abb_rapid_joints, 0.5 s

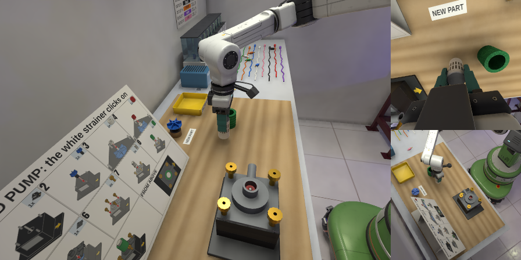R joints 64 77 -103 101 -106 81 -135, 749 -74 90, 0 0 -100, -7 -100 0, 38. Torso joints 451. Base. Camera 691 446 494, 23 -74 -63, -97 -21 -10
MoveAbsJ [63.7,76.6,-102.7,101.4,-105.8,80.6,-135.4], vmax, fine, tool0;
g_MoveTo 38.0;
Set_torso [451.4];
Set_base [0.0,0.0,0.0];

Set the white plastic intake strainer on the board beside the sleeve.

MoveAbsJ [63.5,74.6,-105.2,98.8,-108.0,78.1,-136.6], vmax, fine, tool0;
g_MoveTo 56.0;
